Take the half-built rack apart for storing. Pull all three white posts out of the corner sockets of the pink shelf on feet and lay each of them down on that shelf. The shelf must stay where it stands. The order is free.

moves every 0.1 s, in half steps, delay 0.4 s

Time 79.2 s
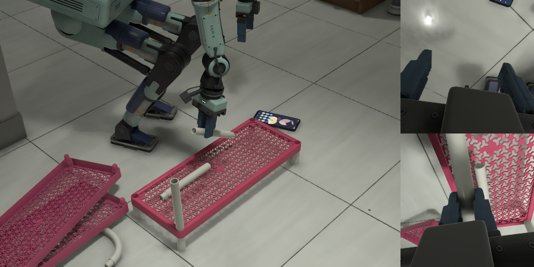C537 R499761596485598492567505426021e489631604 L536738713500600500468500405094e523606714

R535562529519498476500
R520566514514498480500
R508566506512498486500
R502554501508500488500
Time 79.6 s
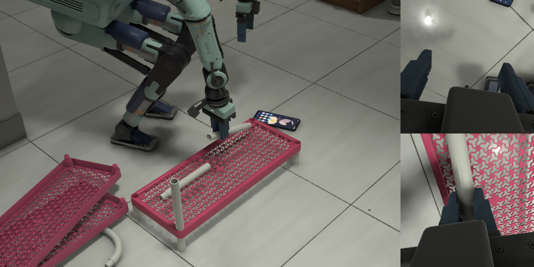C537 R513771608509599512570502429021e482643596 L536738713500600500468500405094e523606714

R500538500505500494500
R500520500
R497508501501500498500
R497502501
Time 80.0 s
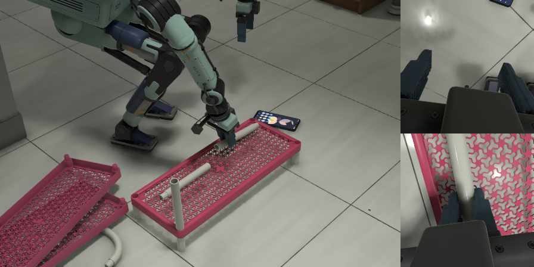C537 R517782612521595522571500430021e470661592 L536738713500600500468500405094e523606714

hold
hold
R500500500500500500537
hold
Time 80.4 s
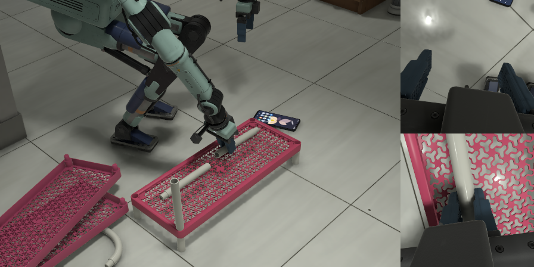C537 R517787612524594525571500430021e465668593 L536738713500600500468500405094e523606714

hold
hold
hold
R502490501499498502500
